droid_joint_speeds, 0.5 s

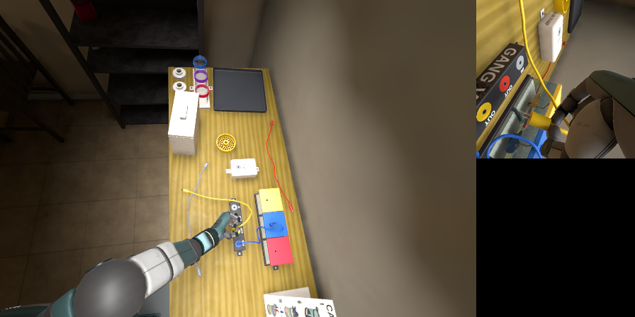R joints 58 50 118 -51 -66, 351 -518 925, -15 -81 -57, 98 -20 2, 0, tips 16 36 106, 19 52 108, 7 45 62. Torso joints 718. Base. Camera 256 -380 1818, 39 -15 -91, -5 -99 14

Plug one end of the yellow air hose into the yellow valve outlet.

[0.02, 0.43, -0.18, -0.69, -0.15, 1.00, 0.000, 0.003, -0.002, 0.001, -0.002, -0.002, 0.000, 0.000, -0.002, 0.000, 0.000, 0.000, 0.000]
